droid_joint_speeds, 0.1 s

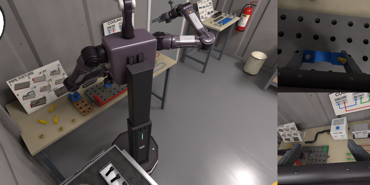R joints 87 125 -59 123 -50 50 -78, 374 -381 567, 62 61 -50, 51 -79 -33, 110. L joints 22 34 -72 107 -28 -80 -61, 378 81 68, 43 14 -89, 32 -95 0, 80. Torso joints 933. Base. Camera -818 340 1126, 64 -31 -70, -42 -91 0

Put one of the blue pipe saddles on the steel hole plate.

[0.00, 0.00, 0.00, 0.00, 0.00, 0.00, 0.00, 0.00, 0.08, 0.00, -0.13, -0.08, 0.06, 0.07, 0.03, 0.36, 0.000, 0.000, 0.000, 0.00]
